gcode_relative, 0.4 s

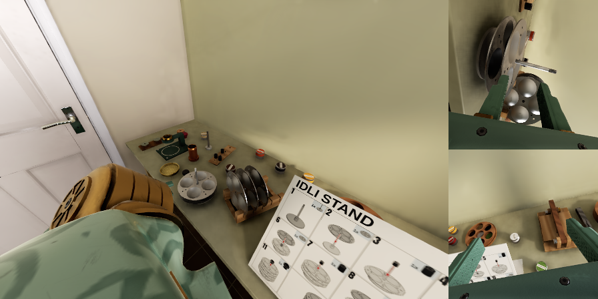R 439 -296 455, 85 18 -50, 22 -98 1, 110. L 156 505 98, 97 8 -21, 21 0 98, 39. Base. Head 59 34. Camera 134 75 536, 43 71 -56, 85 -52 0

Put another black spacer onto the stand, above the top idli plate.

T1 G91 G1 X-0.2 Y-0.3 Z0.0
T2 G91 G1 X57.6 Y49.4 Z28.1 A10.5 B8.4 C-3.6 S40.7
